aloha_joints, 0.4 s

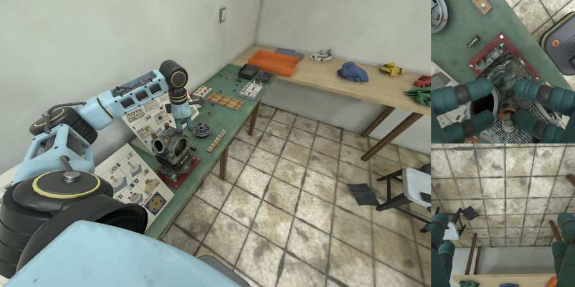R joints -13 91 31 128 90 -88 -51, 420 -341 1137, 34 0 -94, 0 100 0, 112, tips 19 -66 131, 19 66 131, -19 66 131, -19 -66 131. L joints 47 70 -41 102 78 -100 72, 453 390 1023, 0 0 -100, -67 -75 0, 18, tips 19 17 109, 19 -17 109, -19 -16 109, -19 18 110. Torso joints 768. Base. Head 31 49. Camera 120 40 1465, 56 34 -75, 52 -85 0
[0.816, 1.228, -0.711, 1.772, 1.366, -1.743, 1.265, 0.16, 0.019, 0.017, 0.109, 0.019, -0.017, 0.109, -0.019, -0.016, 0.109, -0.019, 0.018, 0.110, -0.230, 1.593, 0.541, 2.238, 1.565, -1.529, -0.890, 1.00, 0.019, -0.066, 0.131, 0.019, 0.066, 0.131, -0.019, 0.066, 0.131, -0.019, -0.066, 0.131, 0.768, 0.000, 0.000, 0.000, 0.548, 0.850]

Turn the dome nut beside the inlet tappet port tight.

[0.772, 1.293, -0.697, 1.859, 1.403, -1.714, 1.305, 0.15, 0.019, 0.017, 0.109, 0.019, -0.017, 0.108, -0.019, -0.017, 0.109, -0.019, 0.017, 0.109, -0.231, 1.594, 0.541, 2.236, 1.565, -1.527, -0.891, 1.00, 0.019, -0.066, 0.131, 0.019, 0.066, 0.131, -0.019, 0.066, 0.131, -0.019, -0.066, 0.131, 0.768, 0.000, 0.000, 0.000, 0.548, 0.850]
